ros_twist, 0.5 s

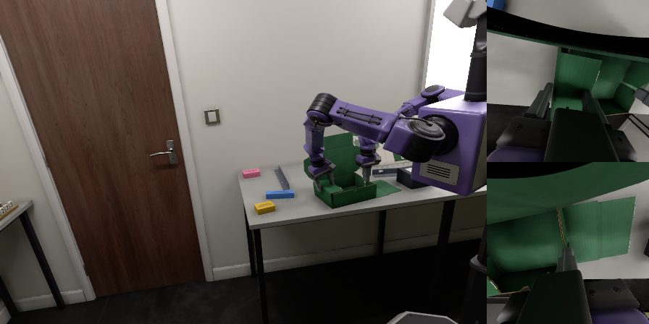R 464 -63 74, 1 1 -100, -24 -97 -1, 0. L 522 149 82, -6 -27 -96, -23 -93 28, 59. Base. Camera -370 1048 695, 83 -44 -35, -50 -86 -10

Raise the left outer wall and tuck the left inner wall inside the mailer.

right_twist: {linear: {x: 0.000, y: 0.000, z: 0.000}, angular: {x: 0.00, y: 0.00, z: 0.00}}
right_gripper: {position: 0.000}
left_twist: {linear: {x: -0.003, y: -0.010, z: 0.000}, angular: {x: 0.03, y: 0.00, z: 0.00}}
left_gripper: {position: 0.059}
cmd_vel: {linear: {x: 0.000, y: 0.000}, angular: {z: 0.000}}
